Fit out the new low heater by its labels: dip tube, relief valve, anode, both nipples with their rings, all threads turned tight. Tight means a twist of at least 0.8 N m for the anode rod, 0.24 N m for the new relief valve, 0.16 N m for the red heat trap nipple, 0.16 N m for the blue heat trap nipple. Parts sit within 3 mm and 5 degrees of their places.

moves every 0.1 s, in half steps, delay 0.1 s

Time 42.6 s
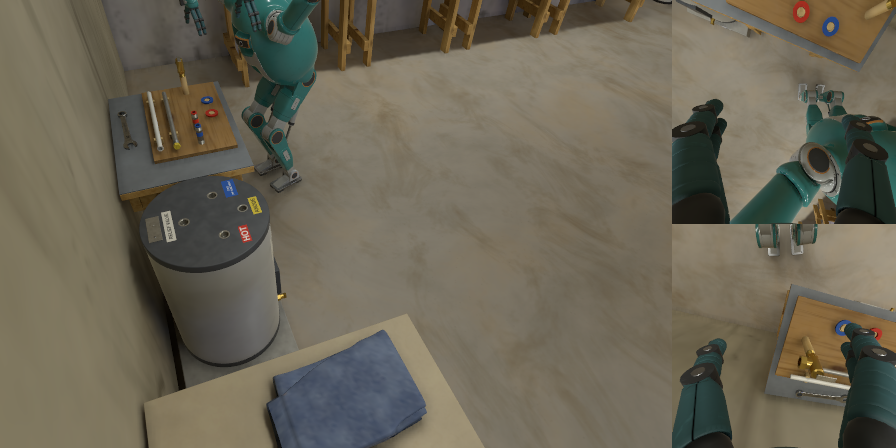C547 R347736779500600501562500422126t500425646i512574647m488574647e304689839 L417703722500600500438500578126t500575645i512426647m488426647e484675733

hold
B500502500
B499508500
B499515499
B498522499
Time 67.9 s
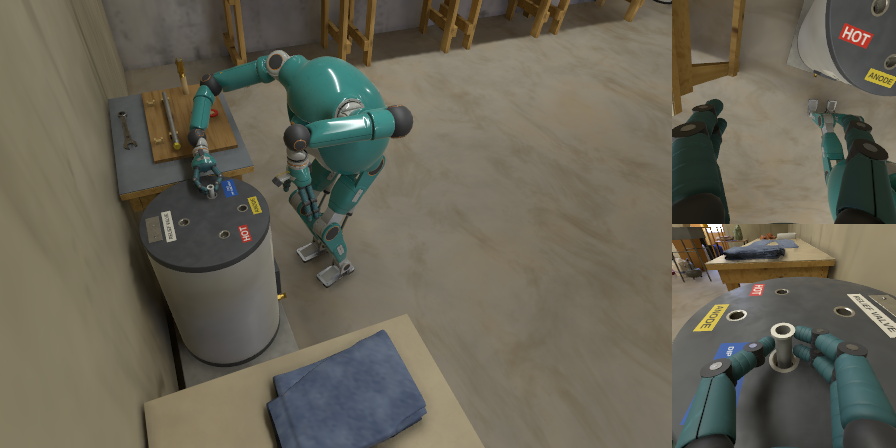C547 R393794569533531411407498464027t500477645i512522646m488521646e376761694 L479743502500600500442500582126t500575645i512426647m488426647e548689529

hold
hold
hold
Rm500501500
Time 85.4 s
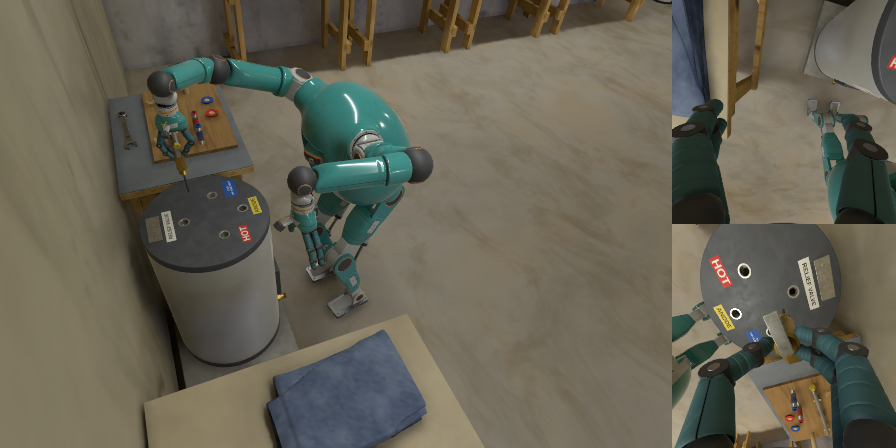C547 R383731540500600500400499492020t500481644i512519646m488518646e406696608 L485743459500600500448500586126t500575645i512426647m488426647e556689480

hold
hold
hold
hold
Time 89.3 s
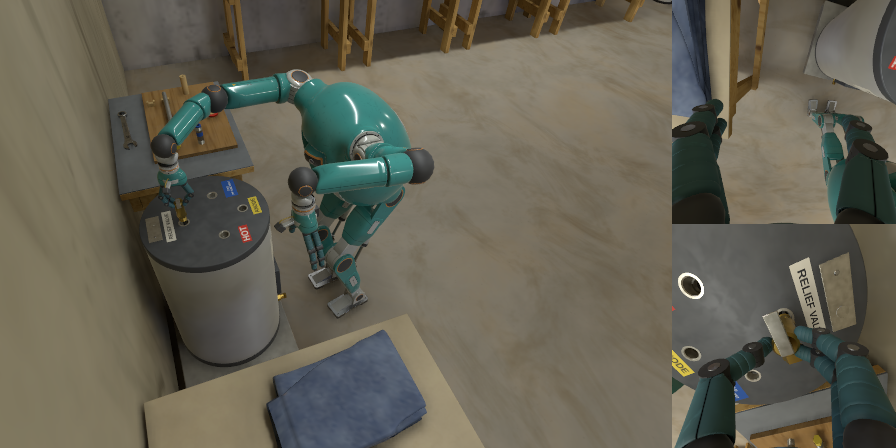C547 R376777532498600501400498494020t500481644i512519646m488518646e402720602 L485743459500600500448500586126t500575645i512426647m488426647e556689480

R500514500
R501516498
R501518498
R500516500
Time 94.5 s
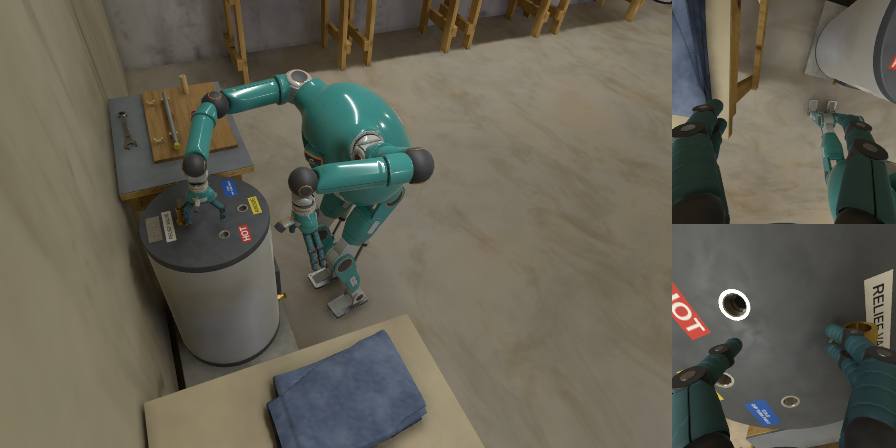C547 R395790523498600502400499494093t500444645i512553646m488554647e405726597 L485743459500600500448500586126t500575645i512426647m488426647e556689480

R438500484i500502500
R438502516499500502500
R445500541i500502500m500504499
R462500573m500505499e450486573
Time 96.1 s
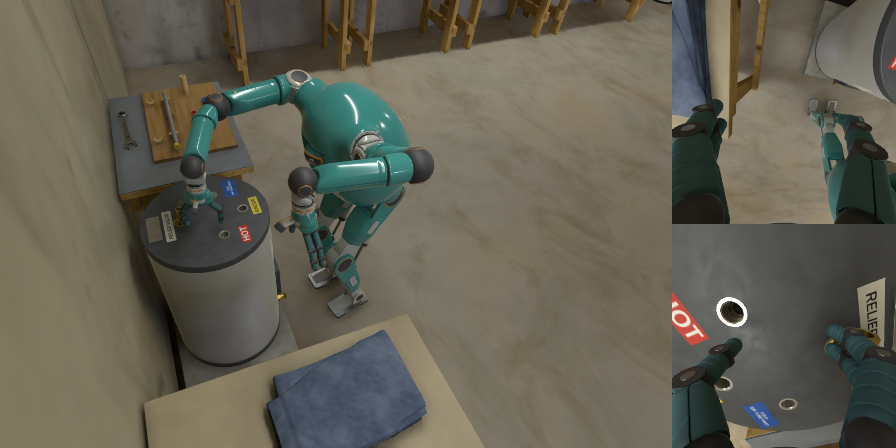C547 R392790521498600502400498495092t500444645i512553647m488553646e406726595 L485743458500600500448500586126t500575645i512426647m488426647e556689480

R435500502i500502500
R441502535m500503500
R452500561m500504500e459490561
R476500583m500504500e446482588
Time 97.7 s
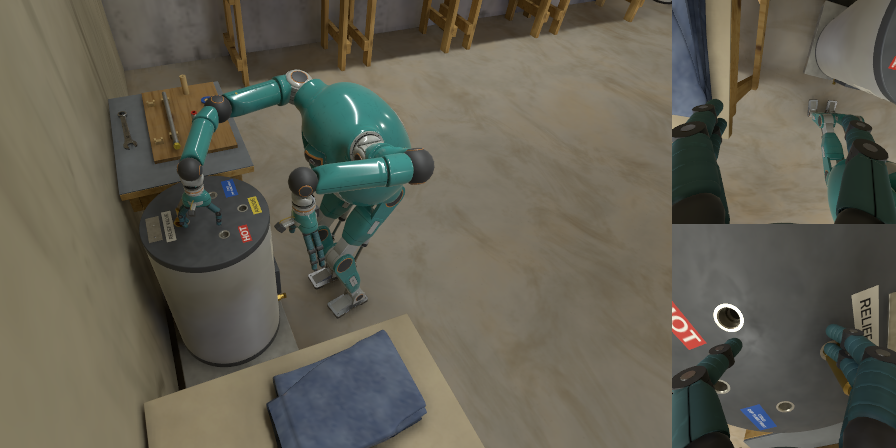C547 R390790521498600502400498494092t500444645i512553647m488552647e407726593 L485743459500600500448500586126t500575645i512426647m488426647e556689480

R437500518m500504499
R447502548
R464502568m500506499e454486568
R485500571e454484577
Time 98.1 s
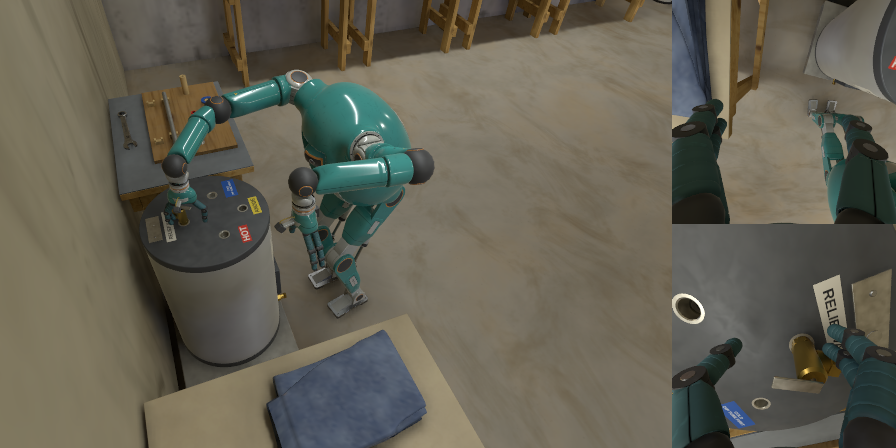C547 R381790530498600501400498494093t500444645i512555647m488553646e402726601 L485743458500600500448500586126t500575645i512426647m488426647e556689480

R498500564m500506500
R511504549
R517502533m500497501
R518502520m500496500
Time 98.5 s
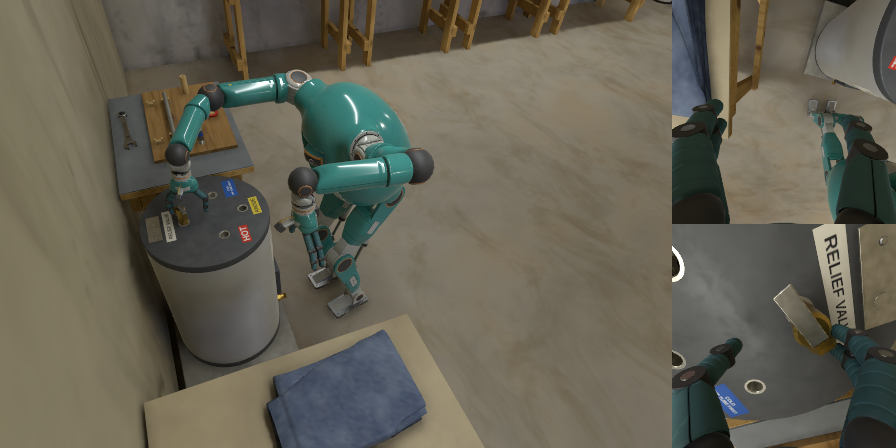C547 R382790540497600501400497493099t500444645i512562646m488559646e396724613 L485743459500600500448500586126t500575645i512426647m488426647e556689480

R517504516i500493501
R516502515i500489502m500497500
R515502512i500486502
R515504512i500482503
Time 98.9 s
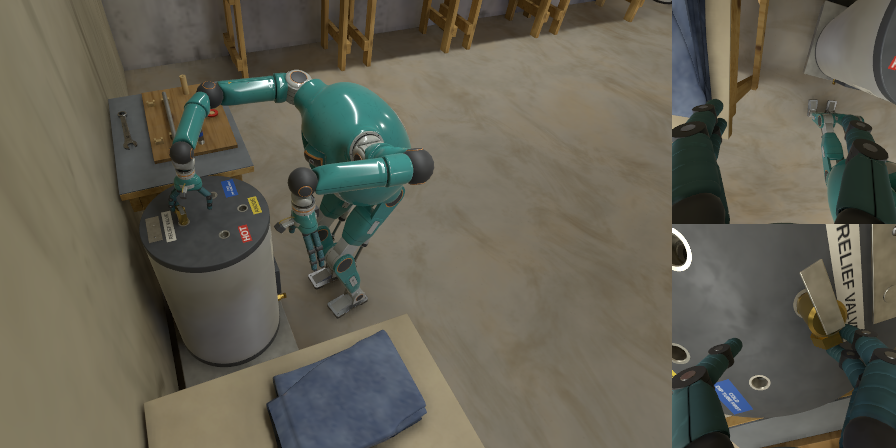C547 R384790541497600501400497493101t500444645i512567644m488556646e395724615 L485743458500600500448500586126t500575645i512426647m488426647e556689480

R513504510i500479503
R512504509i500476503
Ri500474503
Ri500472503
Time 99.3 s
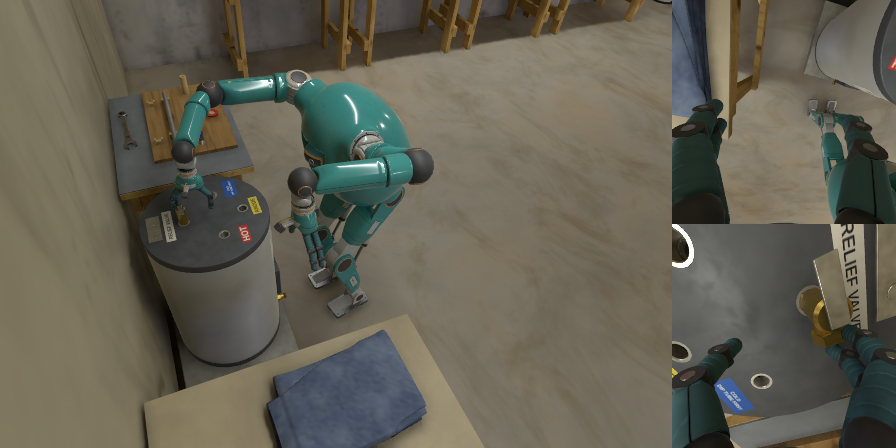C547 R384790542497600501400497493100t500444645i512567644m488556646e395723616 L485743458500600500448500586126t500575645i512426647m488426647e556689480

Ri500470503
Ri500468502
Ri500467502
R511504504i500466502
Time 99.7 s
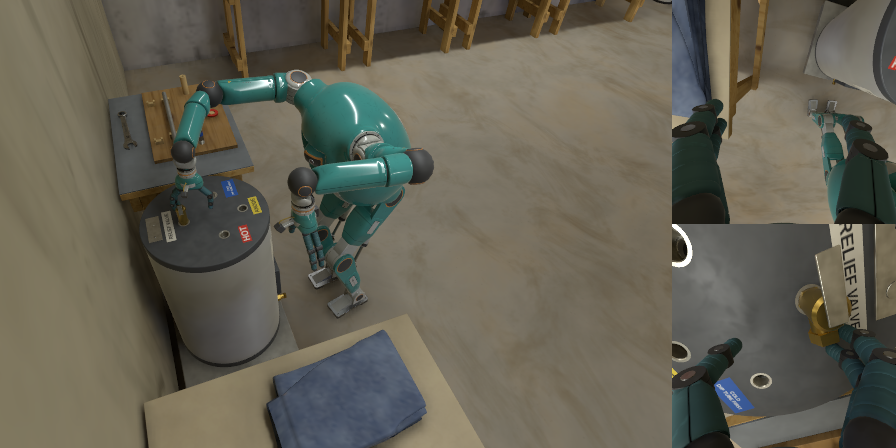C547 R384790542496600501400496494099t500444645i512564645m488556646e395723616 L485743458500600500448500586126t500575645i512426647m488426647e556689480

R515504506i500465501
R519504507i500464501
Ri500463501
Ri500461500
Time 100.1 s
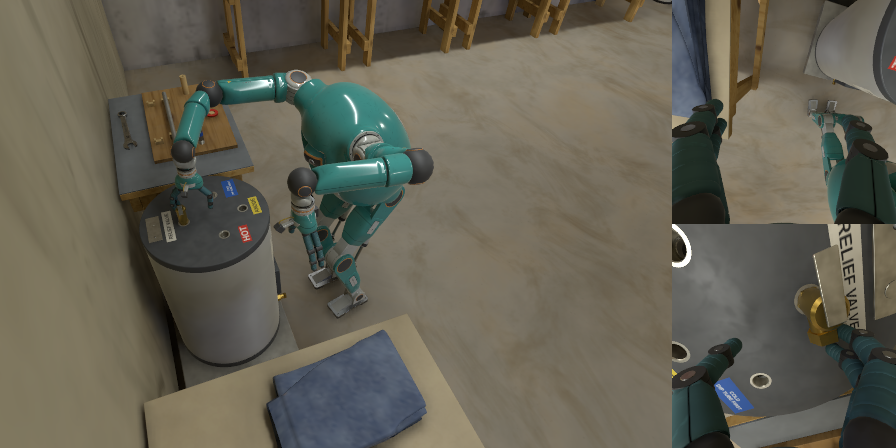C547 R384790542496600500400496494099t500444645i512563645m488556646e395723616 L485743458500600500448500586126t500575645i512426647m488426647e556689480

Ri500460500
Ri500458499
Ri500457499
R515506506i500456499
R508506507i500454498
R498502510i500454497
R486496514i500455497
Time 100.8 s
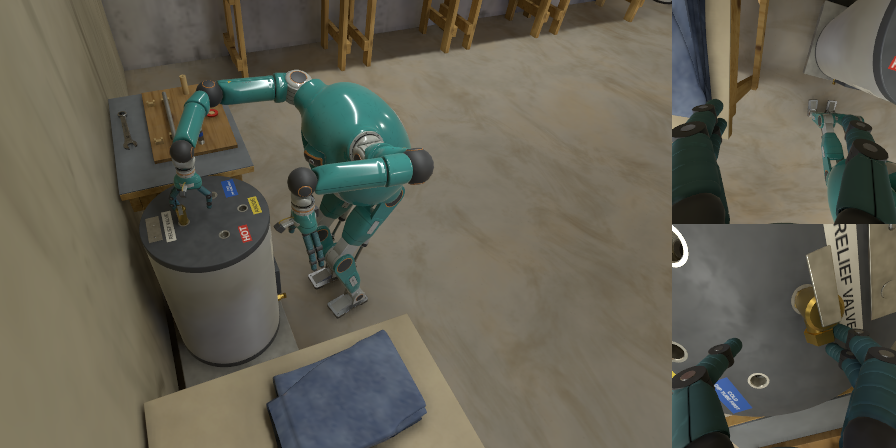C547 R381789543496600500400496493093t500444645i512553647m488556646e395723616 L485743458500600500448500586126t500575645i512426647m488426647e556689480

R485478522i500459496
R492456531t500499500i500466495m500498500
R496440537t500507500i500498499m500490500e495462528
R489430539t500512500i500521501m500487500
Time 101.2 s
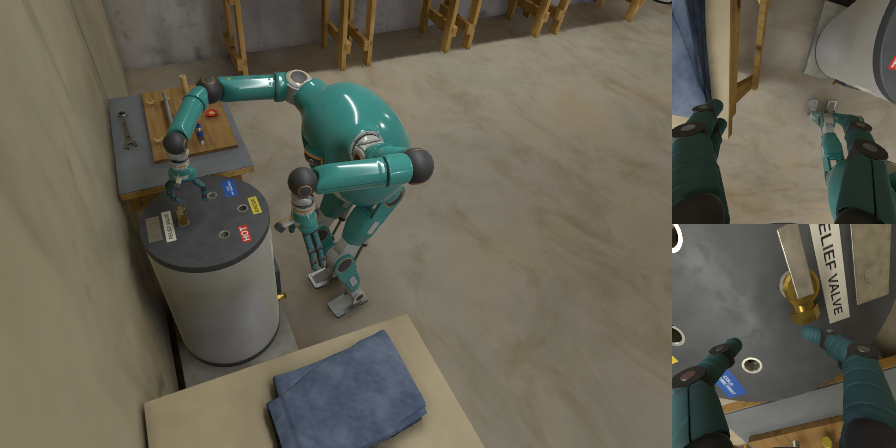C547 R379780548497600501400497494077t500444645i512523644m488553646e394719621 L485743459500600500448500586126t500575645i512426647m488426647e556689480

R481440548503498499500t500513500i500527502m500487500
R477460564506494500500t500511500i500517500m500487500
R471480583510492502500t500510500m500488500
R468496597510490502500t500512500m500489500
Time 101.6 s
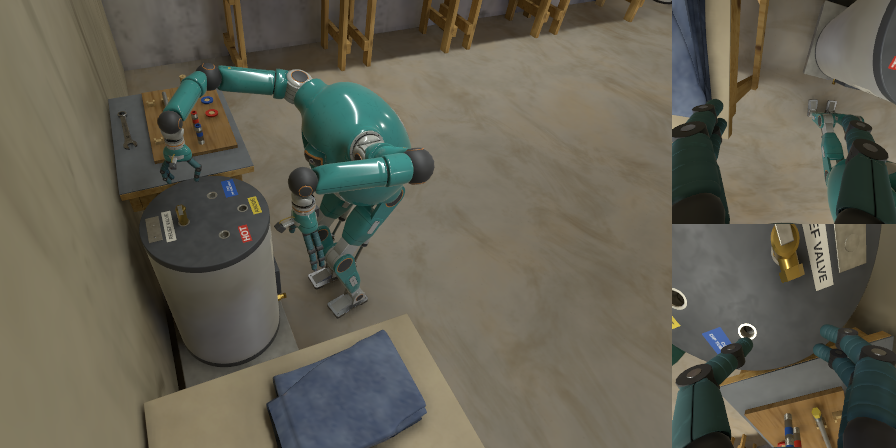C547 R374771562497600505401497490067t500459645i512549646m488537646e392714632 L485743459500600500448500586126t500575645i512426647m488426647e556689480

R466504603512488503500t500510500m500495500
R466508603512488503500t500505500m500496500e500494571
R465508604512488503500t500501500i500498500m500499500e505488573
R465506604513488501500t500509498i500490500m500492499
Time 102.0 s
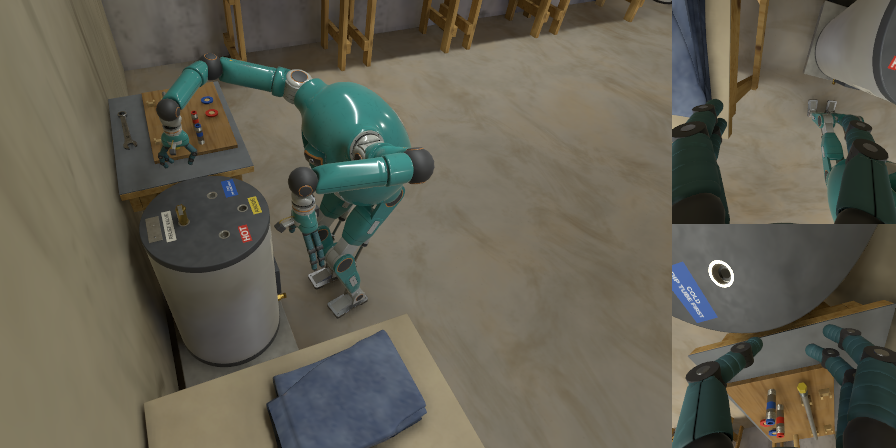C547 R365772589494599514402496480056t500467645i512550646m488531646e392712650 L485743459500600500448500586126t500575645i512426647m488426647e556689480

R465506604513488501500t500502500i500495500m500499500
R463506604513488501500i500489500
R465508604514488501500t500497501i500488500
R465508604514488501500i500488500
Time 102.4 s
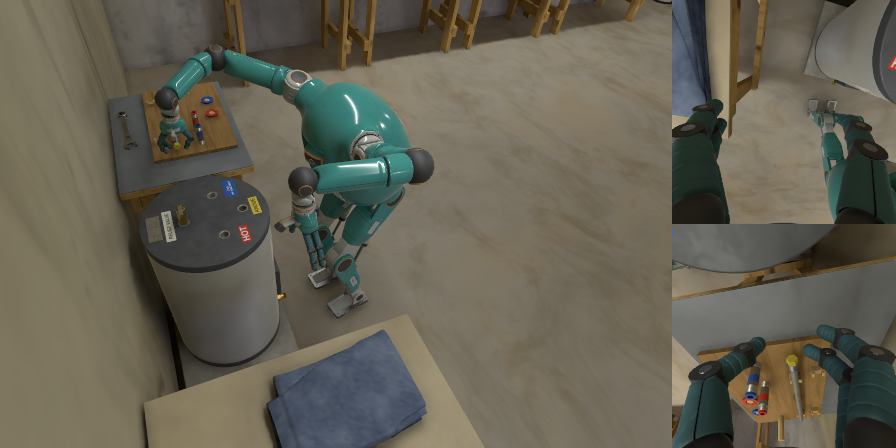C547 R357774612491597523405498470047t500470645i512537646m488530646e395713664 L485743459500600500448500586126t500575645i512426647m488426647e556689480

R467506599513490501500t500505499i500497500m500496500
R471506590511492500500t500515496i500493499m500489498e518494546
R479504565508494501500t500501500i500498500m500499500
R486502535t500494501i500496500m500503501
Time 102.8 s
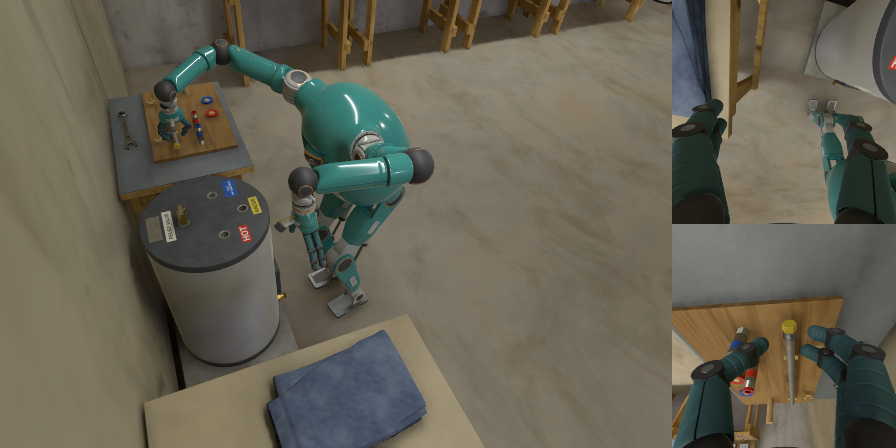C547 R352775628489595528406500465032t500478643i512531646m488524645e399712674 L485743459500600500448500586126t500575645i512426647m488426647e556689480

R495502513502500501500
R499500504t500495501
Rm500502500
hold
R500500500
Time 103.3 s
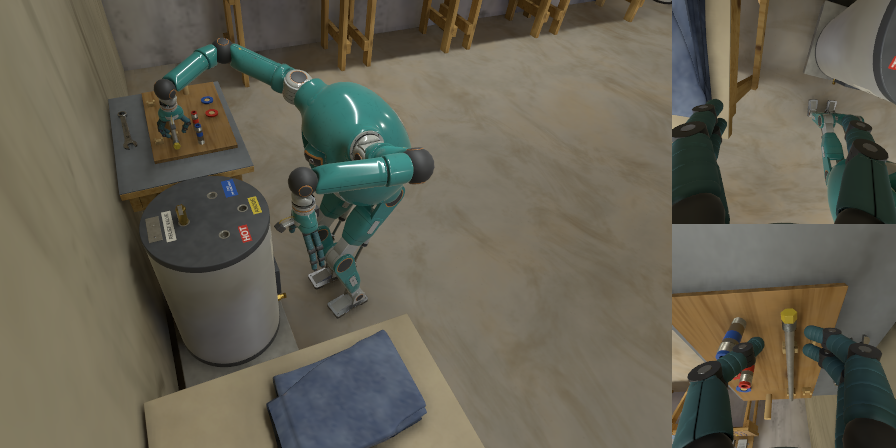C547 R351775630489595529406500465044t500469646i512530646m488530647e399712675 L485743459500600500448500586126t500575645i512426647m488426647e556689480

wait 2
R496500499
R492502499
R490508503
R489516506
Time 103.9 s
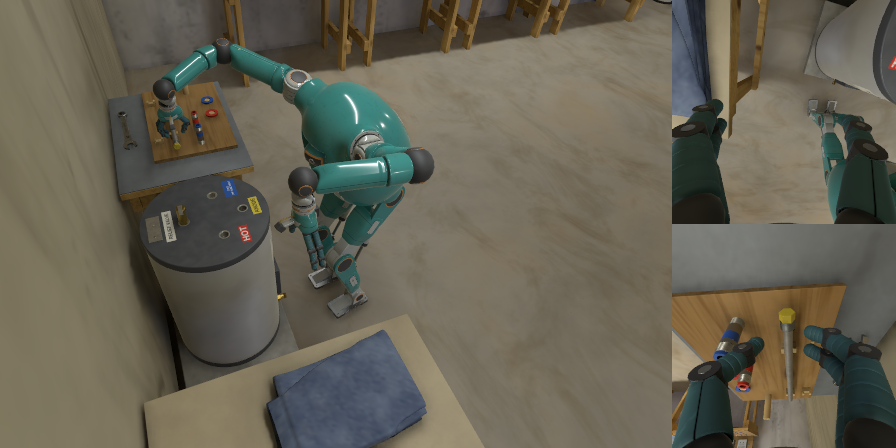C547 R350776630489595529406500465044t500469646i512530646m488530647e399713675 L485743459500600500448500586126t500575645i512426647m488426647e556689480

R489530511500498500500
R490544513
R494550515
R494552515
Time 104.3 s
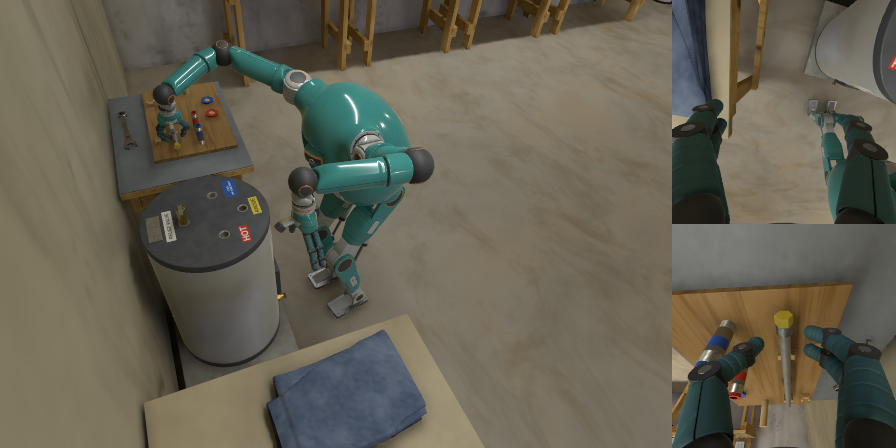C547 R348784633489595529407500464044t500469646i512530646m488530647e398716675 L485743459500600500448500586126t500575645i512426647m488426647e556689480

R494546515
R495540513
R497524507
R499512504
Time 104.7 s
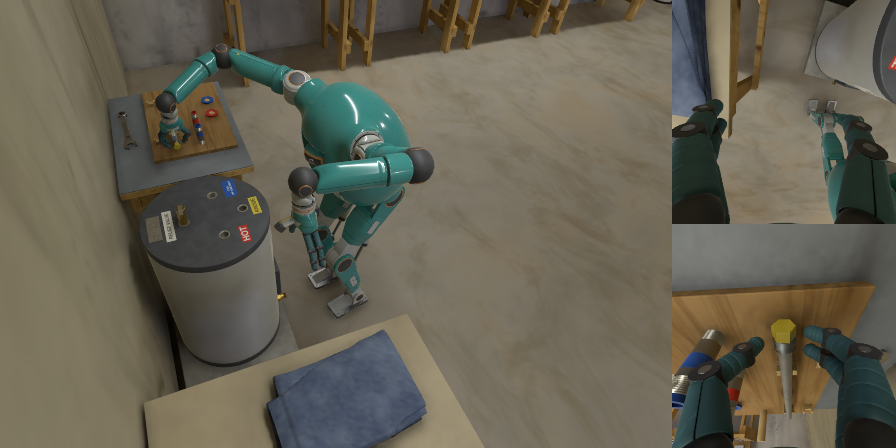C547 R347793636489595529407500464044t500469646i512530646m488530647e398719676 L485743459500600500448500586126t500575645i512426647m488426647e556689480

hold
hold
Rt500504500i500496500m500496500
Rt500512500i500489500m500488500
Rt500512500i500489500m500488500
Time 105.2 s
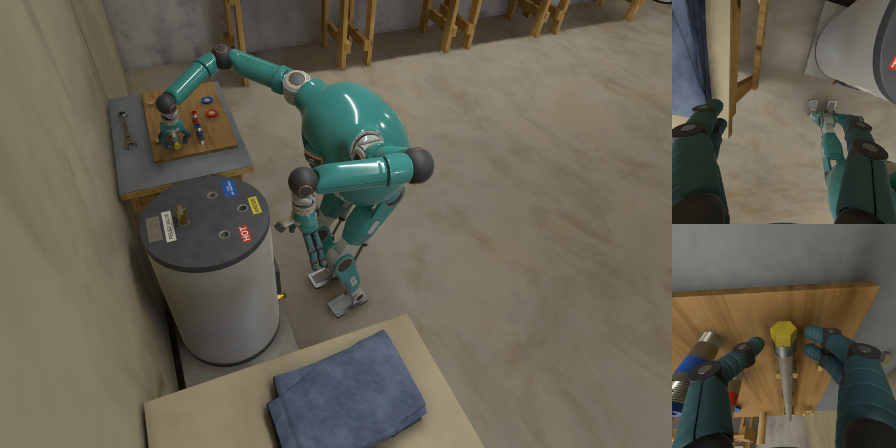C547 R347793636489595529407500464040t500471646i512528646m488529647e398719676 L485743459500600500448500586126t500575645i512426647m488426647e556689480

Rt500512500i500489500m500488500
Rt500503499i500498500m500497499
Rt500512495i500491497m500491497
Rt500523488i500483493m500483492
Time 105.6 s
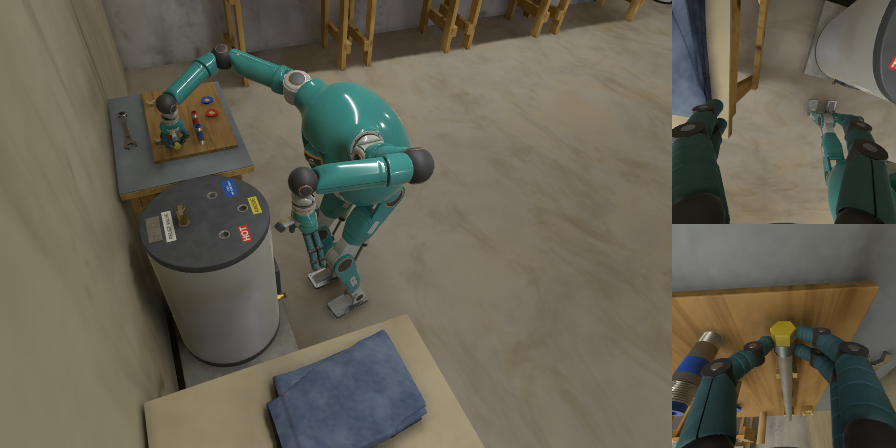C547 R347793636489595529407500464022t500480646i512520647m488519647e398719676 L485743459500600500448500586126t500575645i512426647m488426647e556689480

Rt500530484i500477490m500477490
hold
Ri500477490m500477490
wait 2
R500492500498500499500
R500478500494500498500
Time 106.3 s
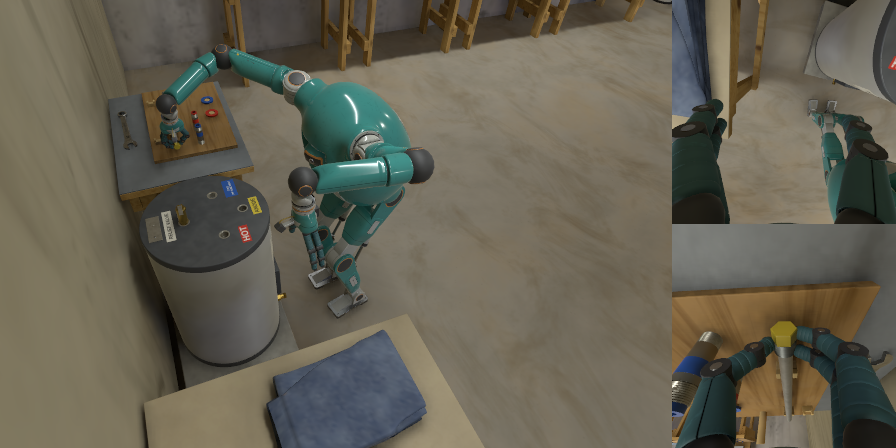C547 R347793636489595529407500464019t500483644i512519646m488518646e398719676 L485743459500600500448500586126t500575645i512426647m488426647e556689480

R499450502487500495500
R499424502480500492500
R500404506474500490500e521468528
R499396508470500488500e522468526
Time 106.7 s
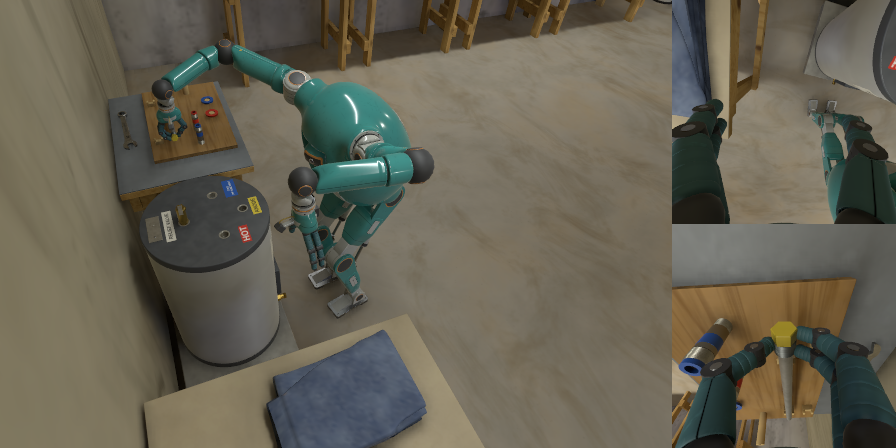C547 R347774636496599512407500464019t500483644i512519646m488518646e402714681 L485743459500600500448500586126t500575645i512426647m488426647e556689480

R497396507468500489500e521474523
R497396507467502491500
R498394510465504495500
R499398513466506499500
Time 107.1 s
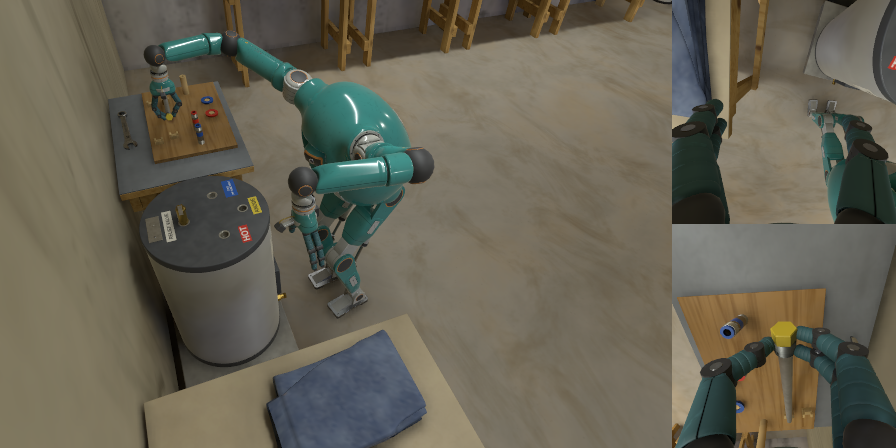C547 R346755638501599489406497466019t500483644i512519646m488518646e406709686 L485743459500600500448500586126t500575645i512426647m488426647e556689480

R500400511465508501500
R500406511464510503500
R498414510465512506500
R498422510468514505500
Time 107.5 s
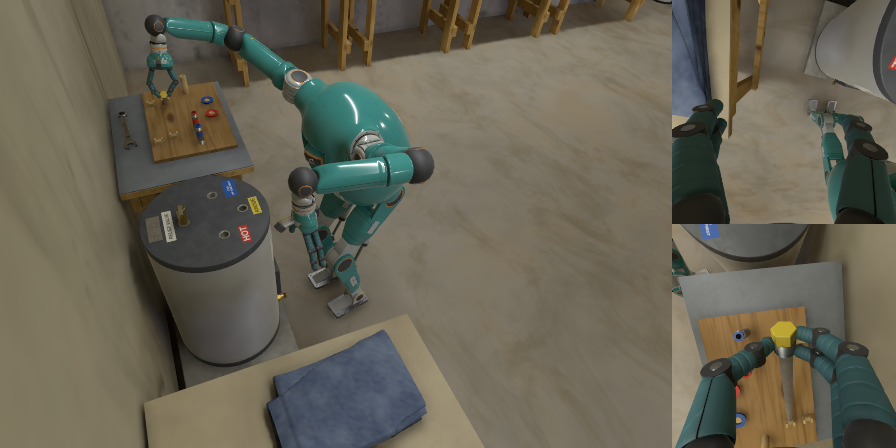C547 R346733639496593464404486475018t500483644i512519646m488518646e411706691 L485743459500600500448500586126t500575645i512426647m488426647e556689480

R501426509468514505500
R501428509466516504500
R501432509466516504500
R502436507469516503500
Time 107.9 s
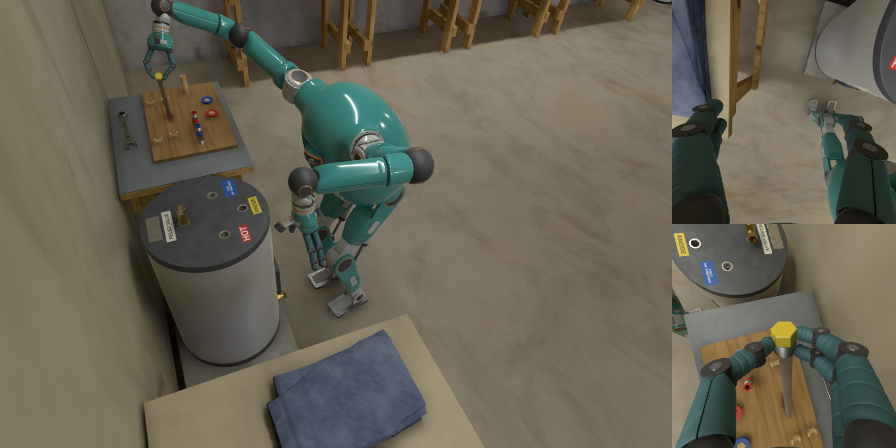C547 R346717641488581443403479491018t500483644i512519646m488518646e415706696 L485743459500600500448500586126t500575645i512426647m488426647e556689480

R500440504469518503500
R500446504468518500500
R502448505467516497500
R503450503467514496500
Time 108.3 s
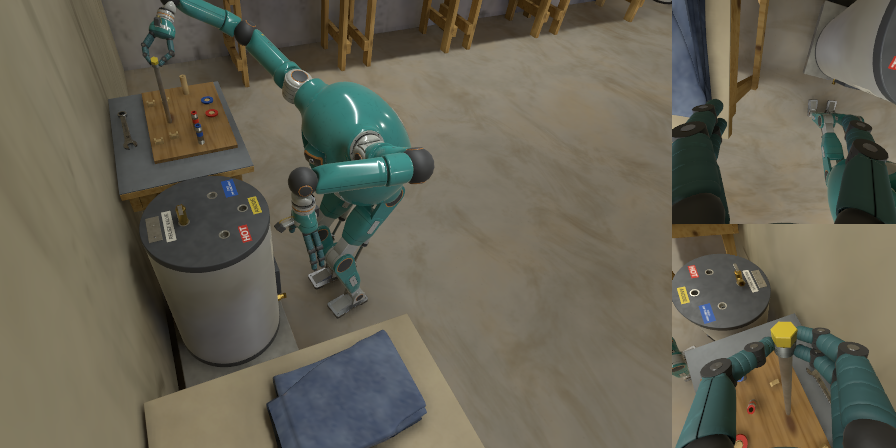C547 R345703641478562425403480511018t500483644i512519646m488518646e420705700 L485743459500600500448500586126t500575645i512426647m488426647e556689480

R502440501467510491500
R501426496470506490500
R507418483477504493500
R514422465484500496500
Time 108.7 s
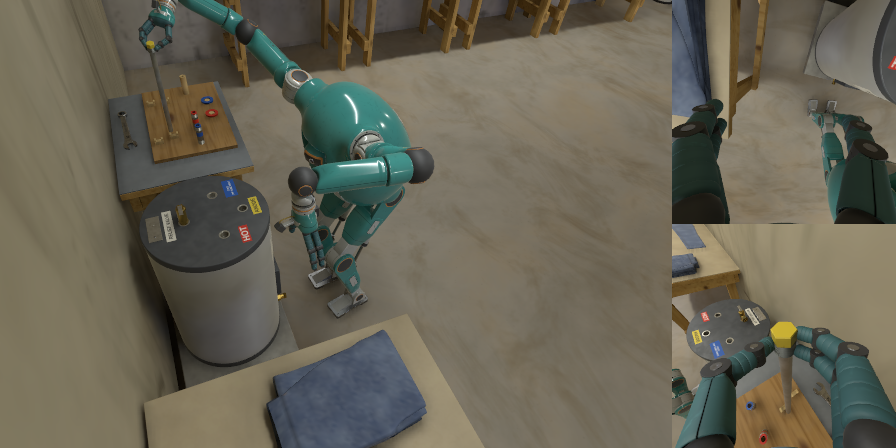C547 R346689640478549415402488519018t500483644i512519646m488517646e419705699 L485743459500600500448500586126t500575645i512426647m488426647e556689480

R525448437489498496500
R535478413491496496500
R546494406493490497500
R553496411493486495500
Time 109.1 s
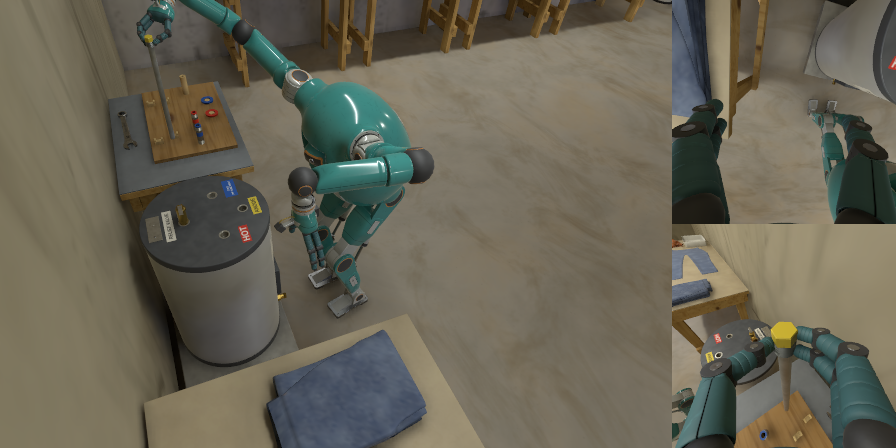C547 R355682620484543411401493514018t500483644i512518646m488517646e417704697 L485743459500600500448500586126t500575645i512426647m488426647e556689480

R559498416495484496500e500494496
R566498421497484497500
R573496426496482499500
R574500426499480497500
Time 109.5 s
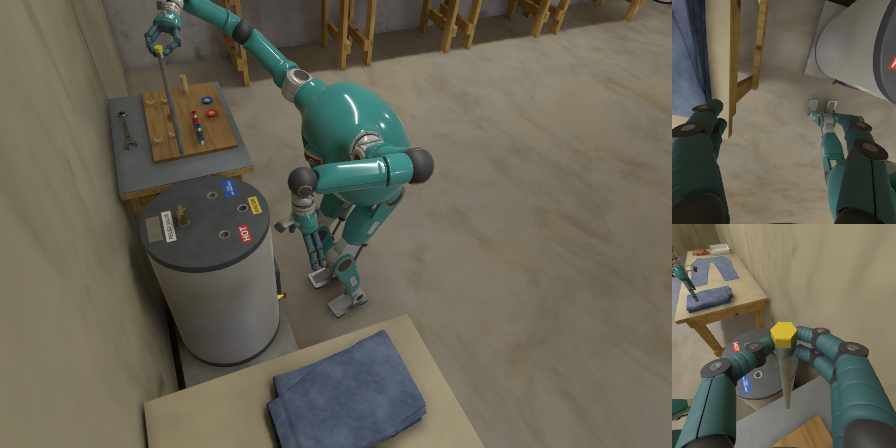C547 R370682602497541409400496501018t500483644i512519646m488517646e416703696 L485743459500600500448500586126t500575645i512426647m488426647e556689480

R573504430499478497500
R574508428499478497500
R573512430499480497500
R575514431499480497500
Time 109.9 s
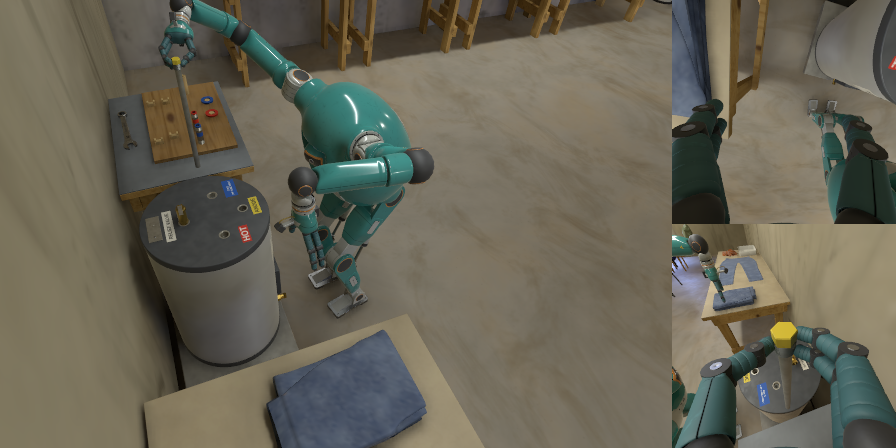C547 R387684586513540409401498485018t500483644i512519646m488517646e413703692 L485743459500600500448500586126t500575645i512426647m488426647e556689480

R575516431499480497500e484492476
R574518428499480497500e483490472
R574516428498482499500t500528486i500476490m500478491
R573516430498484499500
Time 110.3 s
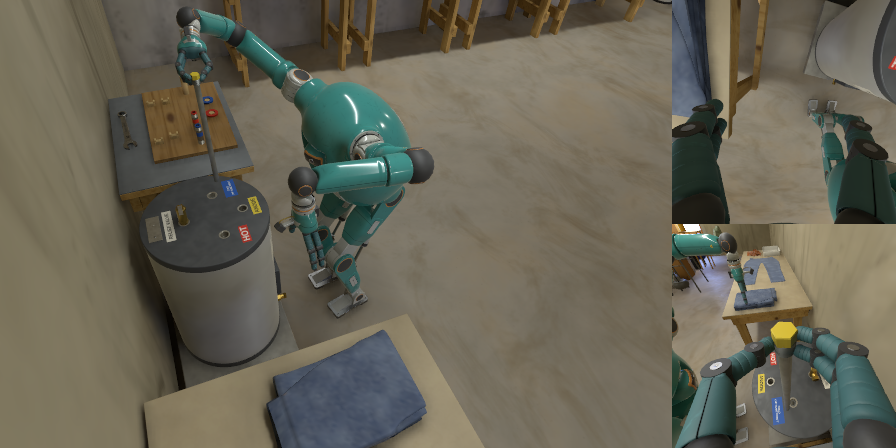C547 R404688571526539412404499471018t500483644i512518646m488517646e409701686 L485743459500600500448500586126t500575645i512426647m488426647e556689480

R575514431499486497500
R575514431499490497500
R571508436498492499500e483484457
R561502445e490480461
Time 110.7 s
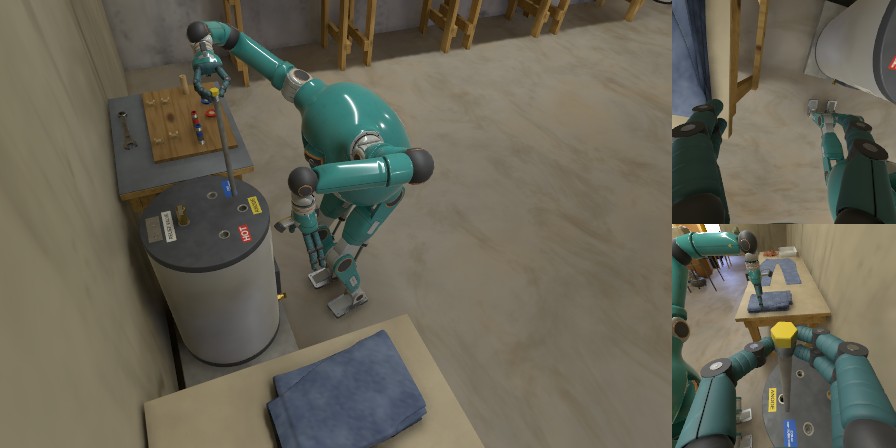C547 R418690557533538414406500465018t500483644i512518646m488517646e404699676 L485743459500600500448500586126t500575645i512426647m488426647e556689480

R540502464498498499500
R519500484
R506498496
hold
